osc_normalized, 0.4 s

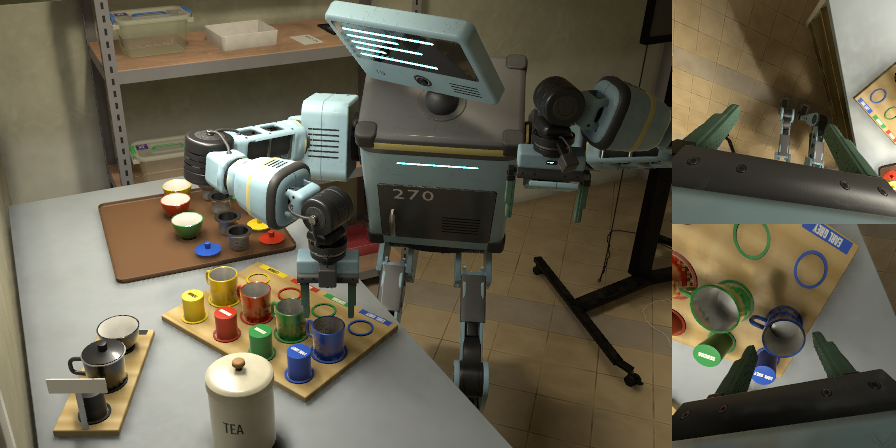R 503 -174 874, 0 0 -100, -16 99 0, 72. L 392 200 1058, 0 0 -100, 0 -100 0, 110. Base. Camera 1620 48 1654, -87 -16 -46, -18 98 0

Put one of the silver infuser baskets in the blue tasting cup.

[0.002, -0.002, 0.003, 0.000, 0.000, 0.000, -0.30, 0.000, 0.000, 0.000, 0.000, 0.000, 0.000, -1.00, -0.061, 0.284, -0.075]
